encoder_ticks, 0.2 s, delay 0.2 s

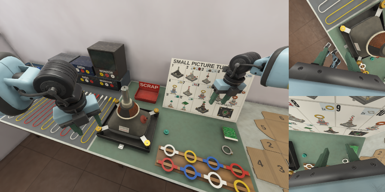R joints 134 48 -122 81 -73 73 25, 573 -366 147, -1 3 -100, 4 -100 -3, 52. L joints 127 49 -96 125 -84 87 -73, 406 192 196, 0 0 -100, 51 -86 0, 56. Torso joints 405. Base. Head 0 44. Camera 196 -1 554, 72 0 -70, -1 -100 0
3578,2596,655,2972,1216,2880,2331,52,3490,2606,952,3474,1092,3038,1212,56,405,0,0,2048,2044,2551

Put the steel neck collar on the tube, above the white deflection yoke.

3575,2596,649,2955,1207,2887,2342,52,3490,2605,952,3474,1092,3039,1212,56,405,0,0,2048,2044,2551
